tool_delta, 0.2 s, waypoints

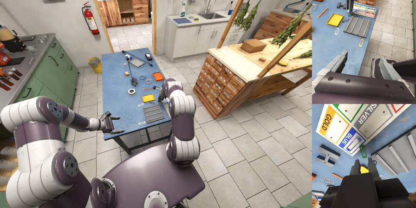R 37 795 647, -20 97 16, -26 10 -96, 25. L -247 662 318, 58 73 36, 45 8 -89, 94. Camera 846, 0 80 60, 100 0 0

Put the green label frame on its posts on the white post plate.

R504501520498501500496 L500500500
